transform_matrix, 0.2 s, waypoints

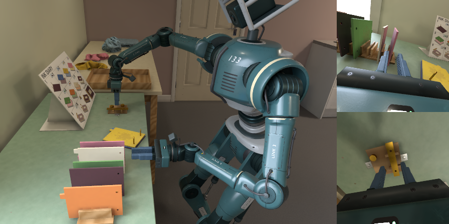R 492 -402 63, 1 0 -100, 15 99 0, 40. L 469 73 64, 99 -15 1, -15 -99 4, 22. Base. Camera 572 801 604, -26 -86 -45, -96 26 5
right matrix: -0.989 0.145 0.010 0.492 0.145 0.989 0.001 -0.402 -0.010 0.003 -1.000 0.063; gripper: 0.040
left matrix: -0.002 -0.151 0.988 0.469 0.037 -0.988 -0.151 0.073 0.999 0.036 0.008 0.064; gripper: 0.022
base: 0.000 0.000 0.000

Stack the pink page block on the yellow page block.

right matrix: -0.989 0.145 0.011 0.492 0.145 0.989 0.001 -0.402 -0.010 0.003 -1.000 0.063
left matrix: -0.007 -0.149 0.989 0.470 0.020 -0.989 -0.149 0.074 1.000 0.019 0.010 0.065
